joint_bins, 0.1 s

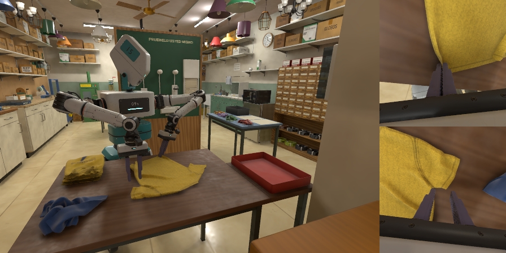R joints 106 33 -118 89 -77 72 64, 514 -188 860, 2 -1 -100, -22 -98 1, 38. L joints 105 48 -127 136 86 -45 92, 276 101 818, -8 -35 -93, 18 -93 34, 2. Torso joints 319. Base. Camera 1298 -511 1306, -74 63 -24, 64 76 0

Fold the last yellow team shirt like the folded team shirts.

125 127 129 117 129 128 123 77 128 128 128 128 128 128 128 0 128 128 128 128
